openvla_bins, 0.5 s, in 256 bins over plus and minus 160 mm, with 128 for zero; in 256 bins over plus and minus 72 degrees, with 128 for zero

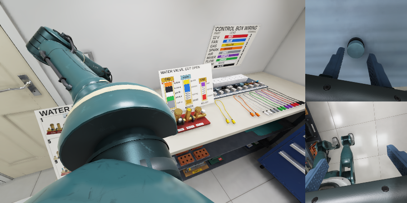R 355 291 -101, 0 78 62, 33 59 -74, 110. L -276 6 732, 2 79 61, -100 0 3, 43. Base. Head 71 38. Camera 533, 0 -79 -62

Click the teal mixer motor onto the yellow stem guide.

128 128 128 128 128 128 255 128 143 140 128 128 128 101 128 128 128 128 128
